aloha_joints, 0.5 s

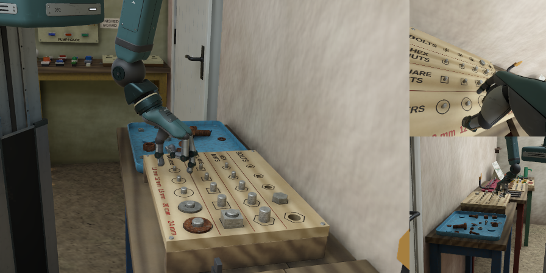R joints 5 69 125 -52 2, 454 -20 116, 2 2 -100, 99 -11 1, 41, tips 15 8 124, 15 85 125, 6 44 74. Torso joints 906. Base. Camera 817 -826 486, -32 89 -32, 93 36 5
[0.092, 1.208, 2.187, -0.914, 0.030, 0.43, 0.015, 0.008, 0.124, 0.015, 0.085, 0.125, 0.006, 0.044, 0.074, 0.906, 0.000, 0.000, 0.000]

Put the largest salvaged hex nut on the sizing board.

[-0.211, 1.256, 2.330, -1.094, -0.012, 0.42, 0.015, 0.009, 0.124, 0.015, 0.085, 0.125, 0.006, 0.044, 0.074, 0.906, 0.000, 0.000, 0.000]
